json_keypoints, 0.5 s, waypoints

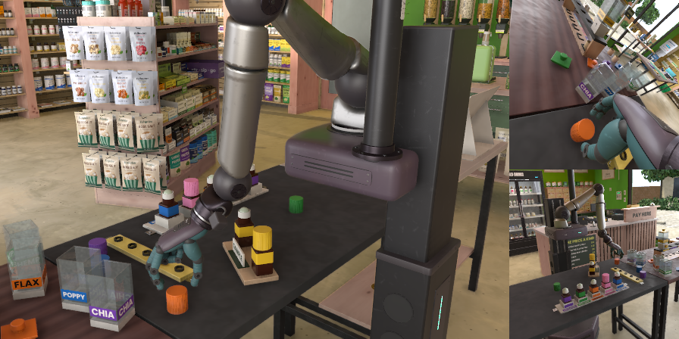R 247 375 63, 1 0 -100, 72 70 1, 53, tips 15 13 124, 24 80 125, 6 81 126, -10 40 66, -21 39 60. Base. Camera -442 946 582, 62 -73 -30, -76 -65 0
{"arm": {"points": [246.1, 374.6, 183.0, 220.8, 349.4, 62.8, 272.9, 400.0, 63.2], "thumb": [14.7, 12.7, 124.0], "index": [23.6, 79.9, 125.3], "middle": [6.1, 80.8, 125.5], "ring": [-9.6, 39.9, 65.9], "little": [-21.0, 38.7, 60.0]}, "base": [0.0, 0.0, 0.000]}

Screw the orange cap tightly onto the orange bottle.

{"arm": {"points": [247.2, 377.7, 158.1, 226.7, 358.2, 38.2, 267.1, 397.4, 38.1], "thumb": [14.8, 20.4, 124.1], "index": [23.6, 71.6, 125.3], "middle": [6.1, 71.9, 125.5], "ring": [-9.6, 39.9, 65.6], "little": [-21.2, 39.1, 59.6]}, "base": [-0.2, 0.0, 0.000]}
